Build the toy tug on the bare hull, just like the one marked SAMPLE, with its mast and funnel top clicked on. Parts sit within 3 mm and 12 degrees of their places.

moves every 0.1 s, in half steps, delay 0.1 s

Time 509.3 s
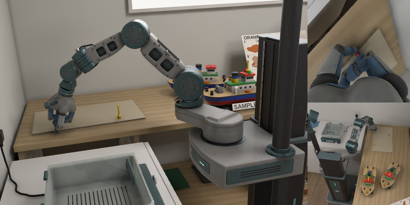C519 R392632579463592513474476594018t500482658i477500597m500519657r514500631e480539563

Rt500503500m500498500
Rt500503500m500498500
Rt500504500m500498500
Rt500503499m500498500
Rm500498500
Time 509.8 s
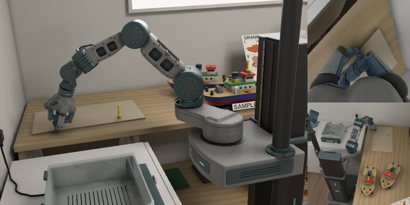C519 R392632579463592513474476594011t500487658i477500597m500517658r514500631e480539563

Rt500499499
Rt500497500m500498500
Rt500497500
Rt500498499m500498500
Rt500500499m500497500
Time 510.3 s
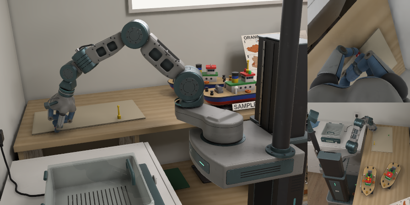C519 R392632579463592513474476594012t500485658i477500597m500516658r514500631e480539563

Rt500501500
Rm500496499
R498500499t500502500m500496498
Rt500502500
R500496500t500503500
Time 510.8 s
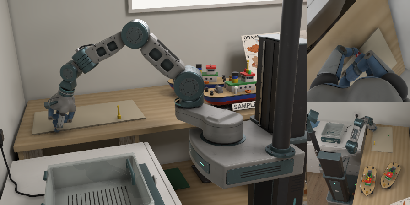C519 R392632579463592513474476594011t500485658i477500597m500515659r514500631e480539563

R500494500
R500492500t500504499m500496499
R500490500t500504497m500496498
R500488500t500503498
R500486500t500501499
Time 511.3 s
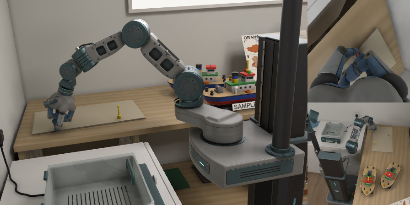C519 R392630579463592513474476594009t500487658i477500597m500514658r514500631e481538563

R500484500t500500499
R500482500
R500486500
R500490500
hold
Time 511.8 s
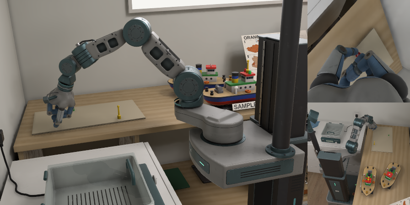C519 R392626579463592513474476594009t500485657i477500597m500514658r514500631e482537562

hold
hold
R500498500503492499500
R502498501508482498500
R502498501511472497500
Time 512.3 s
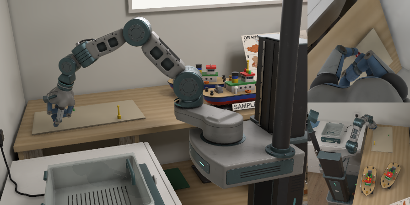C519 R392625579463592513472476593009t500485657i477500597m500514658r514500631e482536562

R503496504515464494500
R505496507520454493500
R507494508523446492500
R509494512525438491500
R514496517528430490500
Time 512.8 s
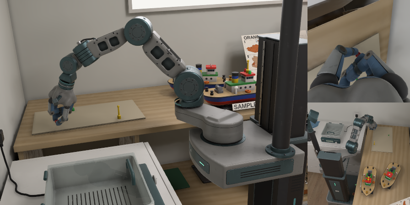C519 R393624580463592514439465571009t500485657i477500597m500514658r514500631e483536563

R516496520529428489500
R517496523529428489500
R517498523529428489500
R519500524531428490500e520502518
R519502524533428493500
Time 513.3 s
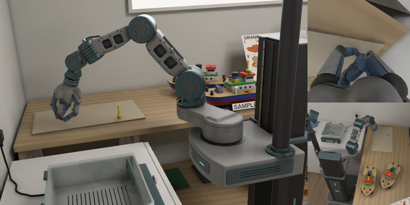C519 R398623586463592514407462501009t500485657i477500597m500514658r514500631e488535567

R520504522537430500500
R519506520542434507500
R518506517547438510500
R519506515551442512500
R515508510552446513500
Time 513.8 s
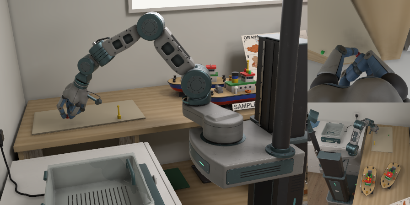C519 R402624592449583521429473435009t500485657i477500597m500513658r514500631e497532569

R511512509549452511500
R510516508544462508500
R507520504534476509500
R503522499521488512500
R503520499510496508500
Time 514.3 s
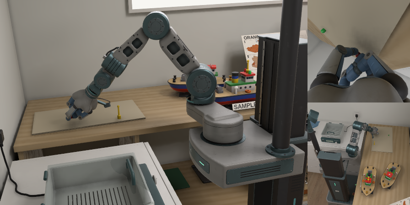C519 R404627594434569530457498410009t500485657i477500597m500513658r514500631e499533568

R502516501
R500512500
R500508500
R500504500
hold
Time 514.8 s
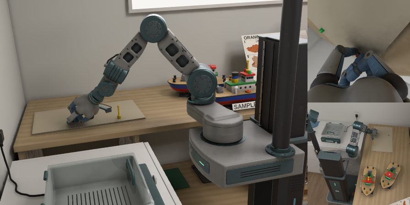C519 R405631594431565531459500409009t500485657i477500597m500513658r514500631e496535567

R500502500
Rt500502501
Rt500503500
R500502500500500500500t500503500
Rt500503499m500496498
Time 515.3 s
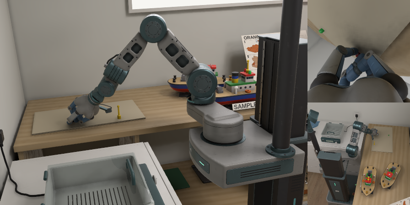C519 R405631594431565531459500409009t500486658i477500597m500514658r514500631e496535567

Rt500504499
Rt500497500m500502500
hold
Rm500502500
Rt500497500m500502500
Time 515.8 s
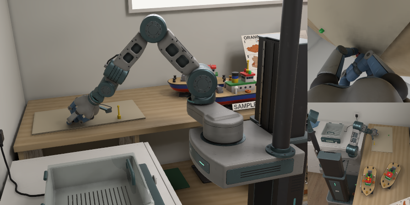C519 R405631594431565531459500409011t500485658i477500597m500515658r514500631e496535567

hold
Rt500497500m500502500
hold
Rt500497500m500502500
Rt500497499m500502500
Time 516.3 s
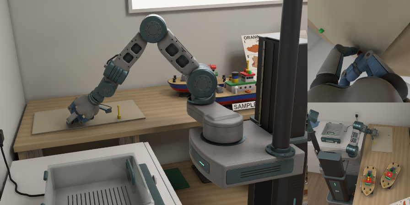C519 R405632594431565531459500409015t500483657i477500597m500516657r514500631e496535567

hold
hold
R500500500t500494502m500503501
Rt500493502m500503500
hold
R500496500t500494501m500503500
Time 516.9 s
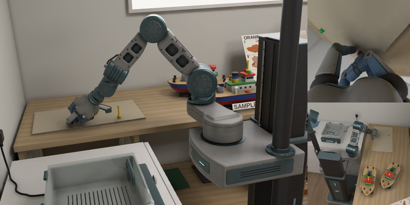C519 R405631594431565531459500409024t500476657i477500597m500519657r514500631e496535567

R499488502t500494501m500503501
R499480502497502498500m500503501
R497474501492504493500t500502500m500503501
R496474500482508479500t500504499
R495472502473512467500t500505499m500502500
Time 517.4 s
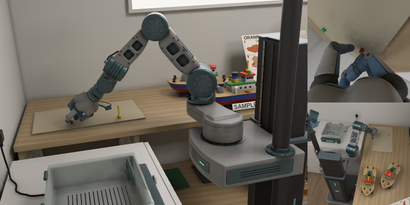C519 R405628594433568530457499410033t500471658i477500597m500522658r514500631e498533567

R493474501467516461500
R494476503469518460500
R495478502475514466500
R495480502484510475500
R499488502492506486500
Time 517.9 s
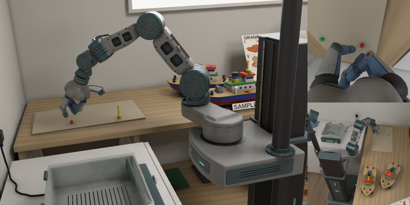C519 R404622594464592516443492418030t500476657i477500597m500524658r514500631e492533570

hold
R500500500
hold
R498500499498500499500t500504500i510500531m500497500r478500521
R497496501493506492500t500501500i548500560m500499500r466500527
